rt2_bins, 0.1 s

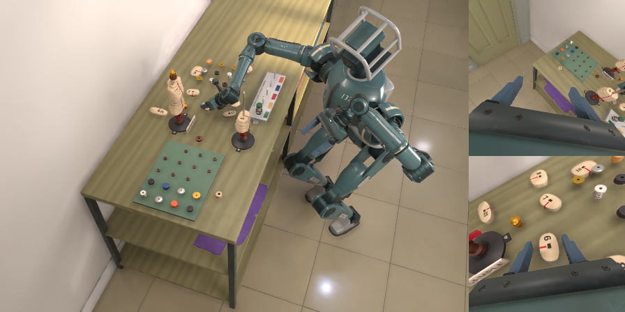R 545 -415 39, 28 -68 -68, -93 -37 -1, 57. L 433 257 397, 72 -13 -68, -17 -98 0, 91. Base. Camera 1109 1055 1585, -27 -56 -78, -90 44 0

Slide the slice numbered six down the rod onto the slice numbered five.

0 129 127 124 128 128 128 123 128 128 128 128 128 128 43 128 128 128
